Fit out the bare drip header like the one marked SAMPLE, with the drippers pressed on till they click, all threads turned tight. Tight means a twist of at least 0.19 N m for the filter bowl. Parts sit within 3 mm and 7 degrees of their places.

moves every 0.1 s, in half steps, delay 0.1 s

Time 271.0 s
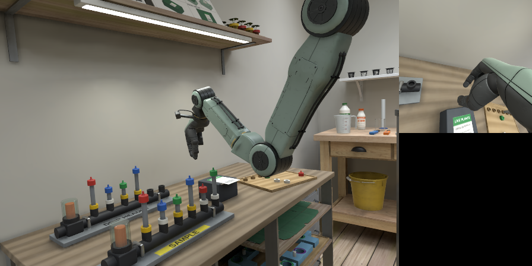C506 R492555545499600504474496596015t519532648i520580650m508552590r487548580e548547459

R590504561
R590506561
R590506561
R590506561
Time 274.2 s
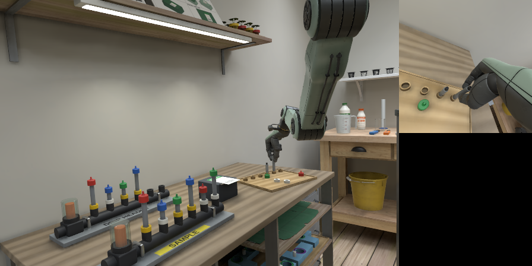C506 R588578610499600504474496596007t520538647i521574649m508552588r487548578e590528494

Ri499503501r500500501
Rt500498501
hold
Rt500504500i500497500
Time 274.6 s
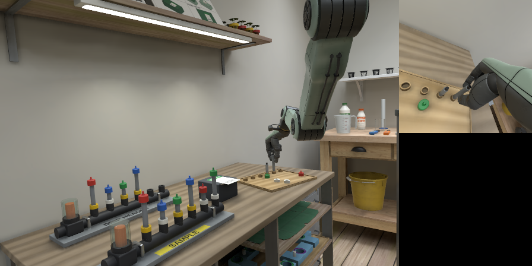C506 R588578610499600504474495596012t519534649i520577650m508552589r487548580e590528494

R500500500t500506500i501494500
R500502500t500506500
Rt500506500i501494500
Rt500505500i501495500
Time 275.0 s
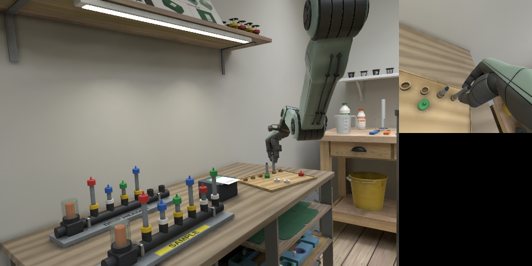C506 R588578610499600504474495596003t520540649i521572650m508552589r487548580e590528494

Rt500501499i500498499
Rt501507497i501492497m500500499r500500498
Rt501514495i502487495m500500496r500500496
R500492500t502517494i503485494
